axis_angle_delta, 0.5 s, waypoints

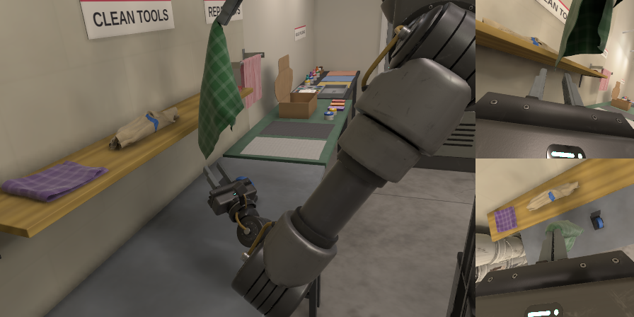R 500 -44 625, 61 6 -79, -10 -98 -15, 2. L 536 19 263, 73 -50 47, -57 -83 0, 30. Base. Camera 128 759 637, 38 -84 -38, -92 -38 -8

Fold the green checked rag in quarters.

right position: 0.0 0.0 0.0; rotation: 0.84 -0.27 -0.46 0.1; gripper: 0.0
left position: 2.8 -1.9 2.0; rotation: 0.87 0.40 -0.28 0.1; gripper: 2.5
base: 0.0 0.0 0.0
